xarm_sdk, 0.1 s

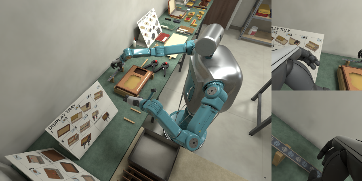R 746 -211 78, 5 11 -99, 90 -44 0, 19, tips 17 23 106, 17 71 108, 6 44 75. L 563 227 253, 2 -74 -67, -100 -2 -1, 60, tips 15 -9 124, 24 -84 125, 7 -84 125. Base. Camera 529 808 1011, 3 -64 -76, -100 -5 1
right.set_servo_cartesian([745.7, -210.7, 78.1, 180.0, -6.9, 63.8])
right.set_gripper_position(171)
right.move_thumb(16.7, 22.8, 106.4)
right.move_index(17.0, 70.6, 107.9)
right.move_middle(6.0, 43.5, 74.5)
left.set_servo_cartesian([562.5, 226.9, 253.1, -179.1, -47.7, -89.5])
left.set_gripper_position(530)
left.move_thumb(15.2, -9.4, 124.4)
left.move_index(23.6, -84.0, 125.2)
left.move_middle(6.9, -84.5, 125.4)
base.move(0.0, 0.0, 0.0)

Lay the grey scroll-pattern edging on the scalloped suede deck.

right.set_servo_cartesian([746.3, -210.2, 61.8, 180.0, -6.9, 63.8])
right.move_thumb(16.5, 23.1, 106.9)
right.move_index(17.0, 70.7, 107.9)
right.move_middle(6.0, 43.0, 74.1)
left.set_servo_cartesian([562.5, 227.0, 253.2, -179.1, -47.7, -89.6])
left.set_gripper_position(531)
left.move_thumb(15.2, -9.3, 124.4)
left.move_index(23.6, -84.1, 125.2)
left.move_middle(6.8, -84.6, 125.5)
